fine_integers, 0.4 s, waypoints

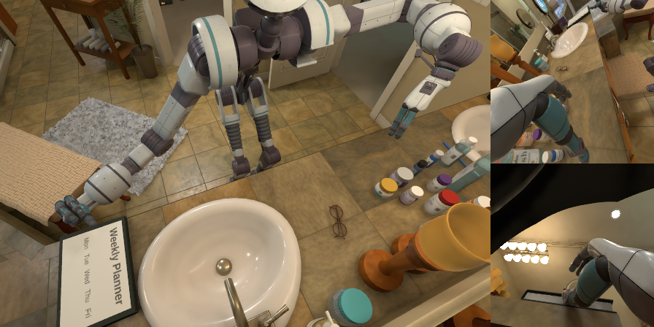R 398 -761 48, 81 54 23, -19 -13 97, 45, tips 22 25 153, 30 91 154, 6 91 154. L 500 395 154, 6 12 -99, -42 91 8, 119, tips 21 14 152, 30 -130 154, 6 -130 154. Camera 853 -385 788, -52 21 -83, 38 93 0
39828,-76065,4848,7474,14035,17795,4543,2238,2523,15349,2990,9126,15435,575,9086,15404,50029,39539,15391,-6473,29856,1590,11900,2139,1370,15187,2971,-12975,15353,578,-13016,15447

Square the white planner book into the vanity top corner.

39332,-76046,5798,7516,14019,17744,4658,2125,2493,15361,2984,9068,15430,580,9061,15399,50042,39527,15390,-6475,29856,1579,11900,2141,1357,15192,3041,-12922,15363,578,-13015,15447
